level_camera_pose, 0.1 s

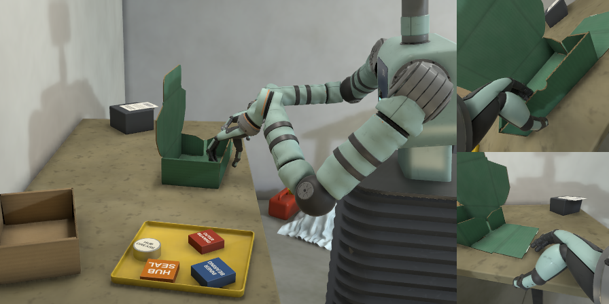R 45 520 1609, -11 67 -73, -99 0 14, 64, tips 13 0 104, 17 77 105, 4 77 105. L 8 488 1287, -7 100 1, 98 7 -19, 39, tips 12 -13 104, 18 -66 105, 3 -65 105. Base. Camera 537, 1 34 94, 100 -4 0
R511630652489567427401500514064t500500500i500500500m500500500 L502622572493600501598507481039t500500500i500500500m500500500 B500500500

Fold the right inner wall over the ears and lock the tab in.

R510629652490567427401500513064 L501622571493600501598507482030t500496500i500505500m500505500
